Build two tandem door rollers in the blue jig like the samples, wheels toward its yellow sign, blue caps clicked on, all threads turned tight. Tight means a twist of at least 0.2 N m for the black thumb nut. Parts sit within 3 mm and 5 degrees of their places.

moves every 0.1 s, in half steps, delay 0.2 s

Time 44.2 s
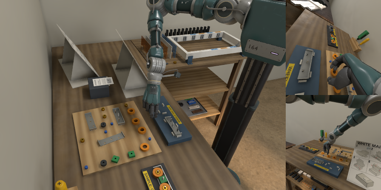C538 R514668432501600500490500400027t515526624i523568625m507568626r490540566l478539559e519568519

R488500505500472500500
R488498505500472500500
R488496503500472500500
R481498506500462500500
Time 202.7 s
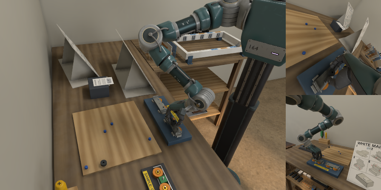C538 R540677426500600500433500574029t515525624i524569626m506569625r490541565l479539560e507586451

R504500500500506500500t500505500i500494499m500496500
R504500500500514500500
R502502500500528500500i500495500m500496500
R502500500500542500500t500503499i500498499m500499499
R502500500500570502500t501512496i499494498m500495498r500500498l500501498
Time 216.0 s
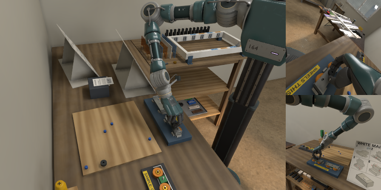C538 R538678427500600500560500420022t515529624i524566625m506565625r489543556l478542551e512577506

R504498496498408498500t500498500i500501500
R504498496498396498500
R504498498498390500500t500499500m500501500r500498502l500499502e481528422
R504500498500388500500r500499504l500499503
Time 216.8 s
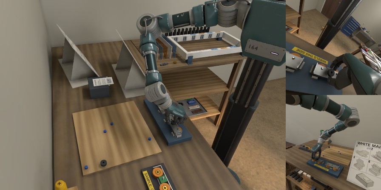C538 R539677426501600499595499532027t515526624i524568625m506568625r490542559l478541554e507587480

R502500500502386502500r500501503l501500502e499506418
R502500498500388502500r500500502
R502500500500388502500r500500502l500500502
R504500500500388500500l500500502e505496442
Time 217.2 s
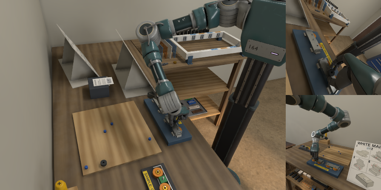C538 R539677426500600500535500594028t515526624i524568625m506568625r490541564l479539557e506588464

R504498500500388500500r500500502
R504498500500388502500l500500502
R504500500500398502500
R504500500500416500500e500484474
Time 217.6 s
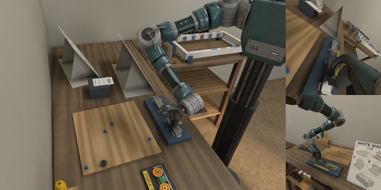C538 R540677426501600500467500594028t515526624i524568625m506568625r490541566l478539559e507587454

R504498500500444500500
R504498500500474500500l501500500
hold
R502500500
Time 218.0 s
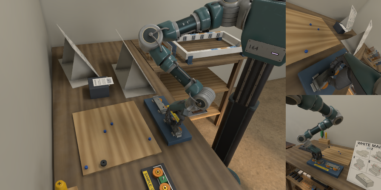C538 R540677426500600500424500565028t515526624i524568625m506568625r490541566l478539560e507585450

hold
R502500500500504500500t500504500i500496500m500495500
R502500500500508500500
R500502500500520500500i500496500
R502502500500532502500t500499500i499500500m500499499
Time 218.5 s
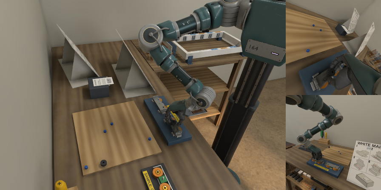C538 R540677426500600500424500565025t515527624i524567625m506567625r490541566l479539560e507585450

R502500500500556502500t501507498i499497499m500495498r500500498l500500499
R502500500500586500500t502518494i499492497m500490496r500500497l500500497
R502502500500608500500t503524492i499488496m499488495l501500497
R502502500500614500500t503523492m499488495r500500497
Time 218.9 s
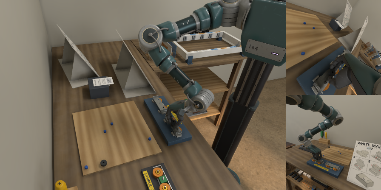C538 R539678426500600500447500585020t515530623i523565625m506565625r490541566l479539559e507587453

R502500502500614500500t503525490i498488496m499487494r500500497l501501497e493500552
R502500502500614500500t503526489i497486496m500486494
R504502502500616500500t503528489i497485496m500484494r500500497
R504502502500616500500t503525490i497486495m500486494r500500497l500500498
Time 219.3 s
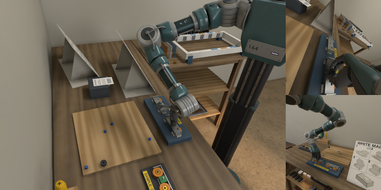C538 R539678426500600500535500594016t515532623i524564625m506564624r490541562l479540555e506588463

R504502502500616500500t502523491i498487496m499487495l500500498
R504504500500614500500t502519493i498490497m499490496r500501497l500500498e504488585
R504504500500614502500t501515495i499493498m500492497l500501498
R504504500500614502500t501513496i499494498m500493498r500501498
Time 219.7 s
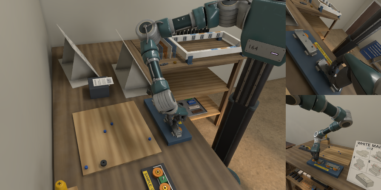C538 R539678426500600501588500547016t515532623i524563625m506563625r490540559l479540553e507587480

R504504500500616502500t501511497i499494498m500494498r500501498
R502504500498616502500i499495498l500501499e518466586
R502504500498606502500t501512497r499501499
R502502500498588502500t501514496i498494498m500493498r499501499
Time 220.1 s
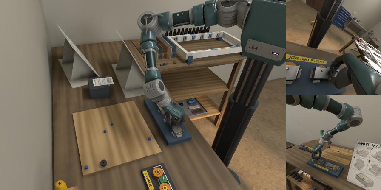C538 R539678426500600501595500468018t515531624i524563625m506563625r490542556l479541551e510582498

R504502500500560502500t501517495i498491498m500492497
R504502498500528500500t501518494m500491497r500501500
hold
R502504498498498502500t501517495
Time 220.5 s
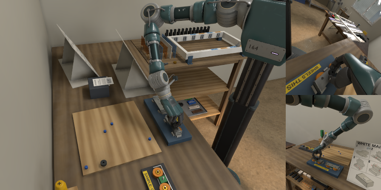C538 R539678427500600501564500423017t515531624i524563625m506563625r490543556l478542551e512578505

Rt500516495i499492497m500492497
Rt500514496i499493498
R504502498500500502500t500507498i499496499m500496499
R504500498500504502500t500501500i499500500m499500500
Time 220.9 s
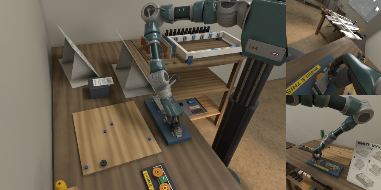C538 R538678427501600500563500422017t516531624i524563625m507563625r490543556l478542551e512578506

R506500499500506502500t500499500i500501500m500501500
R506498499500506502500t500499500i500502500m500502500
R504498498500486502500t500498500i500502500m500502500
R504498498500450500500t500498500i500503500m500503500
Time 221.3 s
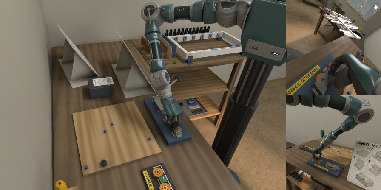C538 R539678427500600500559500420020t516529624i524565625m506565625r490543556l478542551e512577506

R504498498500420500500
R504498498498402500500e481524440
R504498498498392500500t500499500m500501500r500498503l500498504
R504498498500388500500t500498500i499501500m500501500r500497504l500499503
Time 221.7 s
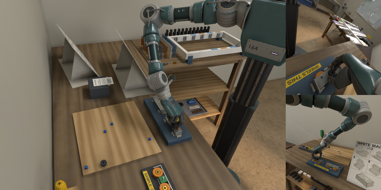C538 R538678426500600500585500447025t515527624i524568625m506567625r490543556l478542551e510581499

R506500501500388500500r500499505l501498506
R504500500500388500500r500499503l501499503e488522409
R504500500502386500500l500500502
R502500500502386502500r500500502l500500502
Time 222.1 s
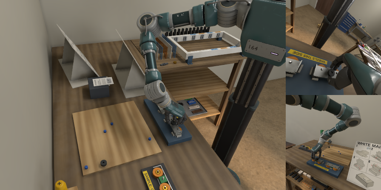C538 R539678426500600499598500522028t515526624i523569625m506568625r490541561l478540555e507586482

R504500500500388502500r500500502e499510418
R504500500500388502500
R502500500500388502500r500500502l500500502e503498428
R504500500500388500500r500500502
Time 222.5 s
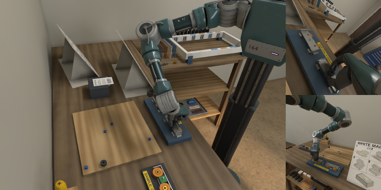C538 R539677426500600500544500590028t515525624i523569625m506569625r490541563l478539558e506588466

R502500500500388500500r500500502l501500501
R504500500500388502500l501500501
R504500500500392502500e502486460
R506498501500406500500
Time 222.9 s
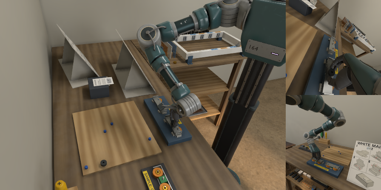C538 R539678426501600500476500597028t515525624i523569625m506569625r490540565l479539559e507588455

R504498500500428500500
R504500500500460500500
R502500500
R502500500500498500500
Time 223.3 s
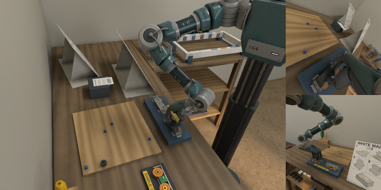C538 R540677426500600500424500565028t515525624i523569625m506569625r490541566l479539560e507585450

hold
Rt500501500i500498500m500497500
R504498500500506502500t500504500i500496500m500495500
R502500500500514502500
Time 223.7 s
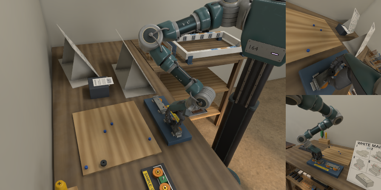C538 R540678426500600500423500564027t515526624i523568625m506567625r490541566l479539560e507585450

R502500500500526500500i500496500m499500500
R502500500500542500500t500499500i501500500m500498499
R502500500500572500500t500508498i500496499m500494498r500500499l500500499
R502502500500598500500t501516495i499492497m500490496r500500497l500500497
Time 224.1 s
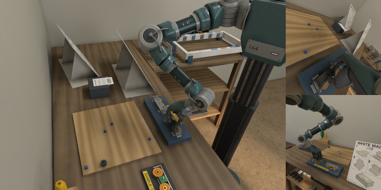C538 R539678426500600500436500577022t515529624i524565625m506566626r490541566l479539560e507586451

R502500500500612500500t502521493i498489496m499488495l501500497
R502500500500616500500t503522492i498489496m499488495r500500497e496504548
R502500502500616500500t503523491i498488496m499487495r500500497l501501498
R502502502500614500500t503526490i498487496l500500498
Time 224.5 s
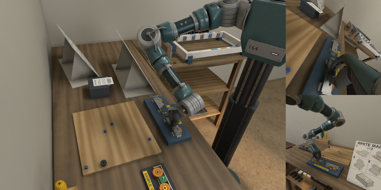C538 R539678426500600500515500599017t516532623i524563624m506563624r490540562l479539557e507588459

R504502502500614500500t503526489m500487494r500500497l500500498
R504502502500614500500t502524490i498488496m500488495r500500497l500500498e499492578
R504502502500616500500t501522492i498489497m500490496l500501498
R504502502500616502500t501519493i498491497m500491496r500501497l500501498
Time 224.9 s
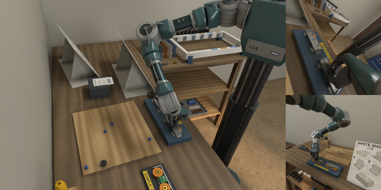C538 R539678426500600500582500557016t516532623i524563625m506563624r490540559l479540554e506588473

R504502502500616502500t500517494m500492497l500501498
R504504500500614500500t500516495i498492498l500501498e514476590
R504504500500614500500t500515495i498493498m500493497r499501499
R504502500500612502500l500501499
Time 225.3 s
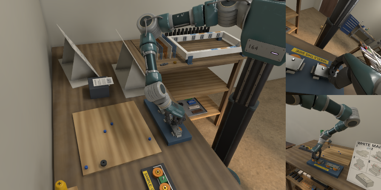C538 R538678426500600501599500488017t515531623i524563625m506563624r490541557l478541552e508584492

R504502500500598502500i499493498r500502499
R504502500498576502500
R504502498498542502500t501517494i499491497m500492497
R504502498t501518494m500491497
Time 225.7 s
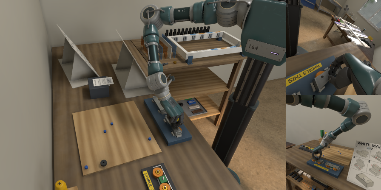C538 R538678427500600501569500427017t515531623i524564625m506563624r490543556l478542551e512579505

Rt501520494i498489497m500489497
Rt501521493
R504502498500500502500t501516495i498492498m500492497
R504502498500502502500t500506498i500498499m500498498
R504500498500506502500t500500499i500501500m500501500
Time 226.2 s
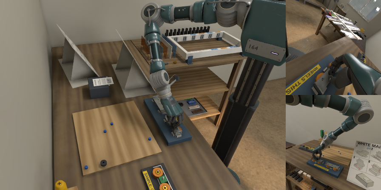C538 R538678427500600500563500423017t515531623i524563625m506563625r490543556l478542551e512578506

R504498498500506502500t500499500i500502500m500502500
R506496499500500502500t500499500i500502500m500502500
R504498498500470500500t500498500i500502500m500502500
R504498498500434500500e487512467
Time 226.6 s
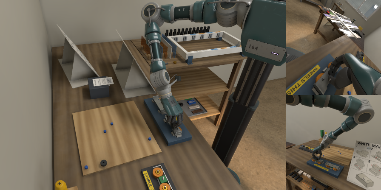C538 R538678427500600500559500420021t515529623i524565625m506565625r490543556l478542551e512578506

R504498498498408500500m500501500
R506498499498396500500t500498500i500501500m500502500r500499502l500500502
R506500499500390498500t500498501r500497503l501498505e481530422
R504498498500388500500i499501500r500498506l500499504
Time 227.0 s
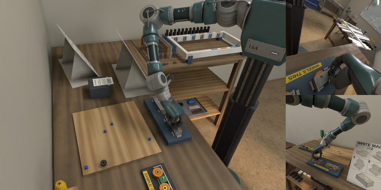C538 R538678426500600500593500464025t515527623i524567625m506567625r490543556l478542551e510582497

R504498500500388500500i499501500r500499504l501497504
R504500502500388500500m500501500r500500503l501498503e488516407
R504500502502386502500i500501500r500500502l501499503
R502500500502386502500r500500502l500500502
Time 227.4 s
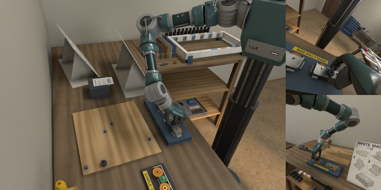C538 R539678426501600499591500541028t515525624i523568625m506568625r490541562l479539557e507587480

R504500500500388502500r500500502
R504500500500388502500r500500502l500500502e503502428
R502500500500388502500r500500502
R502500498500388500500t500499500
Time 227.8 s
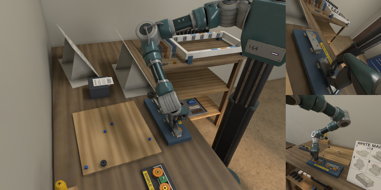C538 R539677426500600499544500590028t515525624i524569625m506569625r490541564l479539558e506588464

R504500500500388500500r500500501
R504500500500388502500e504490456
R506500501500398502500
R504498500500416500500
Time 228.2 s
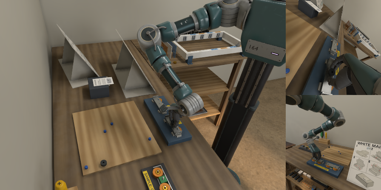C538 R539677426500600500467500594029t515525624i524569625m506569625r490541565l479539560e507587454

R504498500500444500500
R502500500500474500500e499488488
R504500500
hold
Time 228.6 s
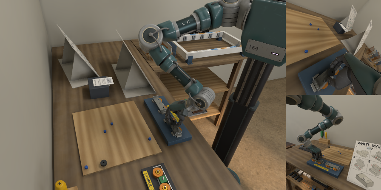C538 R540677426500600500424500565029t515524624i524569625m506569625r490541566l479539560e507585450

hold
hold
R502500502500506500500t500503500i500498500m500498500
R500502502500514500500t500505500i500496500m500496500
R500502500500526500500
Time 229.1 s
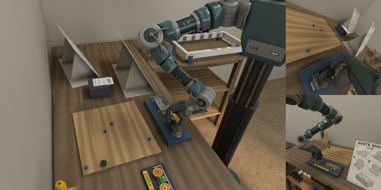C538 R540677426500600500424500565029t515525624i524568625m506569625r490541566l479539560e507584449

R502500500500540500500t500504500i500496500m500496500
R502500500500570502500t501509498i499496499m500497499l500500499
R502500500502598502500t502519494i499491498m500492497r500500497l501500497
R502502500502614500500t503521492i498490497m500491496
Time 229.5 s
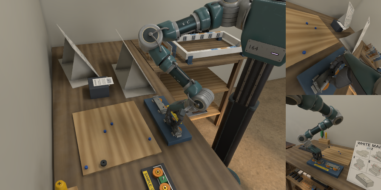C538 R539678426500600500440500580021t515529624i524565625m506565625r490541566l479539560e507586452

R502502502500616500500t503521492i498488496m500490496
R502502502500616500500t503521492i498488496m500489496r499500497l501500497
R502502502500614500500t503522492i498487496
R502502502500614500500t504523492r500500497e495494572
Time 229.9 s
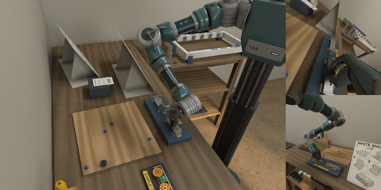C538 R539678426500600500525500597017t514532623i524564625m506563624r490540562l479539557e507589462

R504502502500616502500t505521493i498489497m499490496r500501497l500500498
R504502502500616502500t507520494i498491498m499491497l500500498
R504504502498616502500t509517495i498493498m499492497r500501497l500500498
R504504500498616502500t510515496i499495498m500493498l500501498e510476593
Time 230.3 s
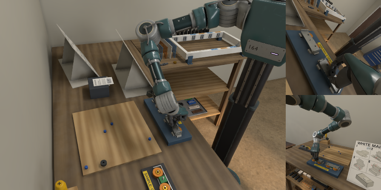C538 R539678426500600501583500556017t510531623i524563625m506564625r490541559l479539554e506587478

R502502502500616500500t512511497i499496498m500495498r500501498
R502502500500616500500t511509498i499497499m500496499
R504502498500614502500t510508498r499501499l500501499
R504500498498598502500t511511497i498496499m499492497r499501499
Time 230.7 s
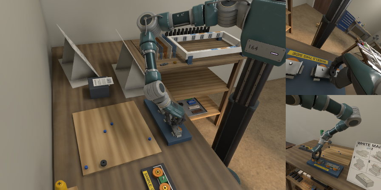C538 R538679427500600501598500479017t511532623i525562624m507565625r490542557l479540552e509583496

R502500498498576502500t507514496m499490496
R502500498498544502500t505515496i498494498l500501500
hold
R502500496500504500500t507516495
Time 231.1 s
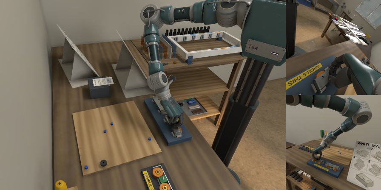C538 R539679427500600501567500425018t515531624i524563625m506565625r490543556l478541551e512579505

hold
Rt508515496
Rt506511497i499496499m500493497
R502498496500504502500t502504499i499499500m500498499
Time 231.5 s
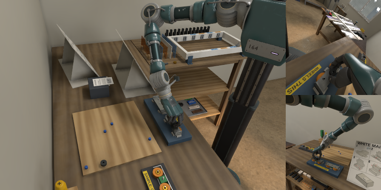C538 R539679427501600500564500423017t514531624i524562624m506565625r490543556l478542551e512579506

R505496494500508502500t500499500i500501500m500501500
R505494494500510502500t500499500i500502500m500501500
R504494496500504500500t501499500i500502500m500502500
R504496500500472500500t501499500i500502500m500503500
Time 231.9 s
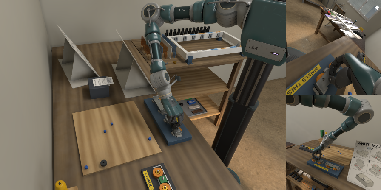C538 R539678427500600500560500420021t513528624i525564625m506566625r490543556l478542551e512578506

R504498500498436500500t501499500i500502500e487508469
R506498499498412500500
R504498496500396500500t500498500r500500501l500500501
R504498498500384500500r500499502
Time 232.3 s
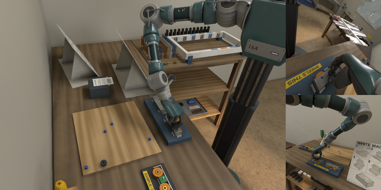C538 R539678426500600500589500454026t514527624i525566625m506569625r490543556l478542551e510580500

R504498498500380500500
R504500500500378500500t500499500i500501500r500498503l500500501e485524402
R504500500502378500500t501499500i499502500r500499504l501498503
R502498500502384500500r500499504l501498503
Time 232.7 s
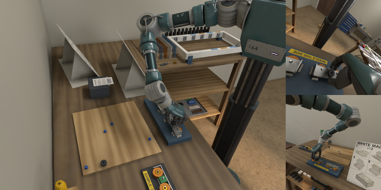C538 R539678426500600499593500536027t514526624i525567625m506569625r490541559l477542552e507586483

R502500500502402500500r500500504l501499502
R502500502500426502500r500500504l500500502e499500446
R504500502500458502500r500499503
Rr500500502l500500502
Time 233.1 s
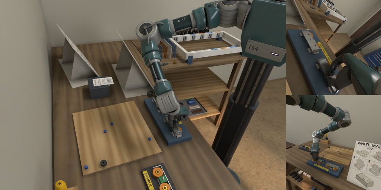C538 R539678426500600499554500584028t515525624i524568625m506569625r490541564l478540556e506588468

Rr500500502
Rl501500502
R502500500t500503500i500498500m500496500l501499503
R500500500500506500500t500505500i500497500m500495500
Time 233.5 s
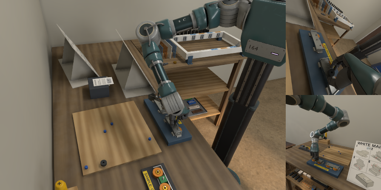C538 R539678426500600500552500585028t515525624i524568625m506569625r490540566l478540558e506588467

R500500500500510500500
R500500500500510500500t500504500i500497500m500495500
R502500500500510500500t500499500i500497500m501500500
R502500500500510500500i500499501
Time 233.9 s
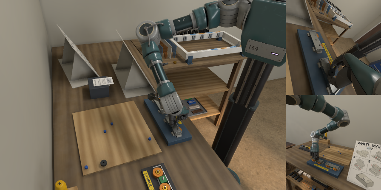C538 R539678426500600500557500582021t514529624i524565625m506564626r490540566l479539560e506588468

R502502500500522502500t502513496i499496499m500493497r500500499l500500499
R502502500502556502500t504530488i498487495m499485493r500500497l501500497
R500504500500576500500t504532487i498486494m498484493
R500502502500554500500t505531487i498486495m498484493r500500497
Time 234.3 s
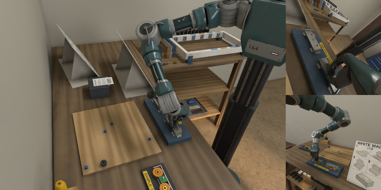C538 R539678426500600500572500570018t514531624i524564625m507564625r490540565l479539559e506588471

R504500500500522500500t508531486i497486495m499483492r500500497l501501497
Rt511534484i497485495m500481491
R504500498t512537482i497484494m500480490r500500497
R504500500498510500500t511534484i497485494m498481491r500500497l500500498
